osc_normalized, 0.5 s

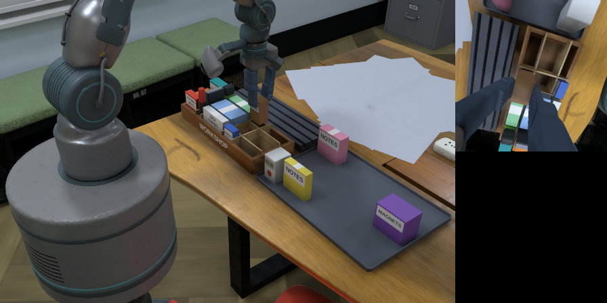R 472 -125 891, 0 1 -100, -93 36 1, 30. Base. Camera -513 -756 1556, 66 48 -58, 57 -82 -3

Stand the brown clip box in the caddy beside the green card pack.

[0.006, -0.002, -0.036, 0.000, 0.000, 0.000, 0.42, 0.000, 0.000, 0.000]
